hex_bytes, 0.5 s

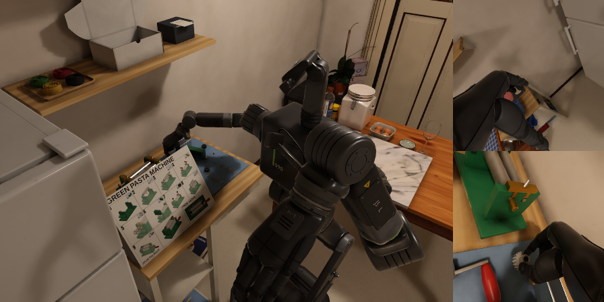R -289 1024 1304, 0 100 0, -99 0 -14, 5, tips 15 33 124, 15 61 126, 7 45 63, -10 43 56, -22 42 51. L 58 468 296, 0 100 0, 77 0 63, 96, tips 15 12 123, 21 -106 124, 4 -106 125, -13 -107 122, -28 -104 102. Base. Camera 1090, -1 61 79, 100 2 0

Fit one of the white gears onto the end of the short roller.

8A48B55247F57F97C5FFF800800800800800800800800800800800800800800800800800800800800800000800800800800800800800800800800800800800800800800800800
